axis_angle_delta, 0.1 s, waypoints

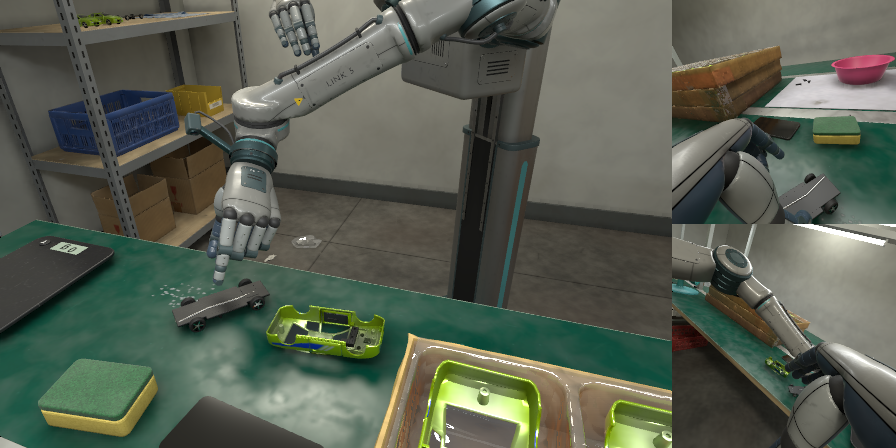R 436 74 281, -16 37 -92, 40 87 28, 93, tips 15 -10 122, 21 103 119, 4 105 123, -13 105 119, -28 101 98. L 706 384 78, 47 7 -88, -6 -99 -11, 40, tips 15 -7 122, 15 -88 122, 7 -36 86, -8 -31 78, -18 -32 70. Camera 751 894 392, -34 -81 -48, -91 40 -3

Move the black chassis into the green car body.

right position: 0.0 0.0 0.0
left position: 0.0 -0.1 -0.2; rotation: -0.52 -0.06 0.85 4.9; gripper: 4.1; thumb: 0.0 0.0 0.0; index: 0.0 -0.1 0.0; middle: 0.0 0.0 -0.1; ring: 0.0 0.1 -0.1; little: 0.0 0.0 0.0
